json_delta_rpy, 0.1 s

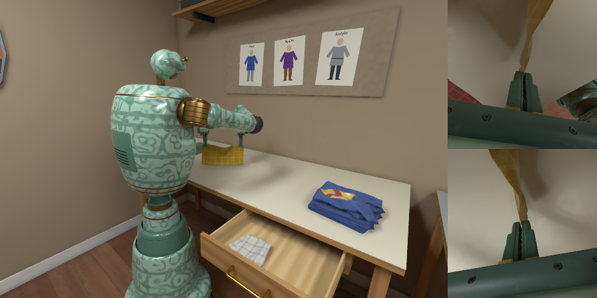R 548 -102 950, -1 0 -100, 78 63 -1, 2. L 405 75 952, -1 0 -100, -77 -64 1, 2. Base. Camera -513 -885 1320, 72 63 -29, 66 -76 -1

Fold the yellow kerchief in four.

{"right": {"position": {"x": 5.7, "y": 12.3, "z": -0.4}, "rotation": {"roll": 0.0, "pitch": -0.2, "yaw": 2.4}, "grip": 0.01}, "left": {"position": {"x": -1.0, "y": 5.1, "z": -1.1}, "rotation": {"roll": 0.0, "pitch": 0.0, "yaw": 2.4}, "grip": 0.01}}
